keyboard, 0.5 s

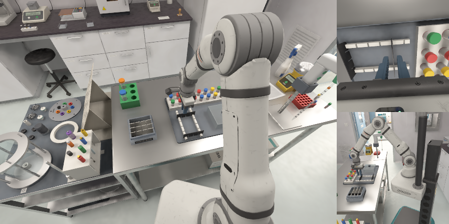R 84 626 523, -1 100 0, -23 0 97, 18. Base. Head 13 51. Camera 700, 0 78 63, 100 0 0

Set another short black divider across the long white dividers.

> d1 f13 s1 e1
